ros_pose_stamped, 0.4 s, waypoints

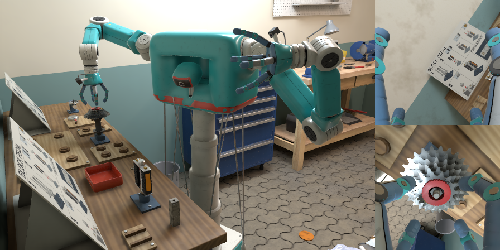R 275 -398 1051, 1 -1 -100, -47 -89 0, 67, tips 0 -41 123, 40 0 124, 0 39 123, -40 0 124. L 371 368 1286, 63 -78 -7, -78 -63 -5, 126, tips 0 73 123, 73 0 123, 0 -73 123, -73 0 123. Base. Camera 1057 740 1397, -74 -58 -34, -61 79 -2
right_pose: {position: {x: 0.2754, y: -0.3978, z: 1.0514}, orientation: {x: 0.971, y: -0.240, z: 0.004, w: 0.003}}
right_gripper: {position: 0.0672}
right_thumb: {thumb_x: 0.0000, thumb_y: -0.0413, thumb_z: 0.1232}
right_index: {index_x: 0.0400, index_y: 0.0000, index_z: 0.1236}
right_middle: {middle_x: 0.0000, middle_y: 0.0393, middle_z: 0.1233}
right_ring: {ring_x: -0.0403, ring_y: 0.0000, ring_z: 0.1236}
left_pose: {position: {x: 0.3711, y: 0.3678, z: 1.2859}, orientation: {x: 0.653, y: -0.330, z: 0.622, w: 0.280}}
left_gripper: {position: 0.1261}
left_thumb: {thumb_x: 0.0000, thumb_y: 0.0727, thumb_z: 0.1231}
left_index: {index_x: 0.0728, index_y: 0.0000, index_z: 0.1231}
left_middle: {middle_x: 0.0000, middle_y: -0.0728, middle_z: 0.1231}
left_ring: {ring_x: -0.0728, ring_y: 0.0000, ring_z: 0.1231}
base: {forward: 0.0000, left: 0.0000, turn_left: 0.000}

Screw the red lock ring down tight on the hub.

right_pose: {position: {x: 0.2754, y: -0.3974, z: 1.1116}, orientation: {x: 0.971, y: -0.237, z: 0.002, w: 0.002}}
right_gripper: {position: 0.0750}
right_thumb: {thumb_x: 0.0000, thumb_y: -0.0434, thumb_z: 0.1231}
right_index: {index_x: 0.0449, index_y: 0.0000, index_z: 0.1236}
right_middle: {middle_x: 0.0000, middle_y: 0.0447, middle_z: 0.1232}
right_ring: {ring_x: -0.0444, ring_y: 0.0000, ring_z: 0.1233}
left_pose: {position: {x: 0.3711, y: 0.3676, z: 1.2857}, orientation: {x: 0.653, y: -0.330, z: 0.622, w: 0.280}}
base: {forward: 0.0005, left: -0.0001, turn_left: 0.001}
